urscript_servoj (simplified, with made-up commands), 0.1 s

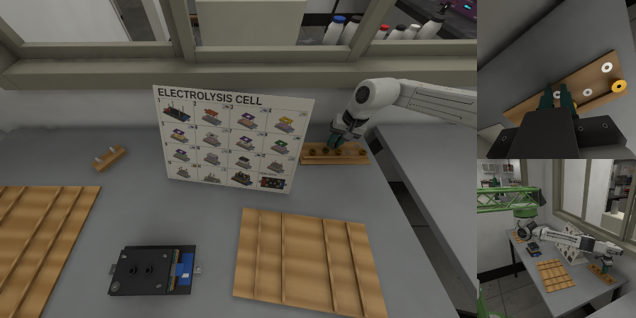R joints 45 85 -117 56 -79 65 -151, 906 -162 20, 0 0 -100, -33 -94 0, 17. Torso joints 472. Base. Camera 511 197 528, 52 2 -85, 3 -100 0
servoj([0.7934, 1.4866, -2.0356, 0.9811, -1.3731, 1.1396, -2.6371])
rq_move(209)
set_torso([0.472])
set_base([0.000, 0.000, 0.0000])

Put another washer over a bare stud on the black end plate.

servoj([0.8025, 1.5044, -2.0318, 1.0048, -1.3706, 1.1492, -2.6263])
rq_move(217)
set_base([0.000, 0.000, -0.0001])
